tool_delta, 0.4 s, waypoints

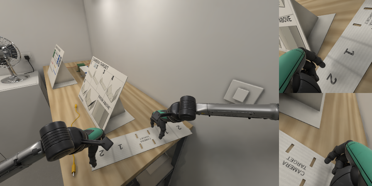R 92 421 370, -8 100 -6, -39 3 92, 37, tips 15 11 125, 15 83 125, 6 44 75, -10 40 66, -21 39 59. L -139 418 261, 5 100 -2, -9 -2 -100, 50, tips 15 -2 125, 15 -91 125, 6 -44 75, -10 -40 66, -22 -39 59. Base. Camera 455, 2 51 86, 100 -3 0

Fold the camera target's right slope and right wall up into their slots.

R501498507500500499501t500500500i500500500m500500500r500500500l500500500 L472531500498502467492t500496500i500506500m500500500r500499500l500500500
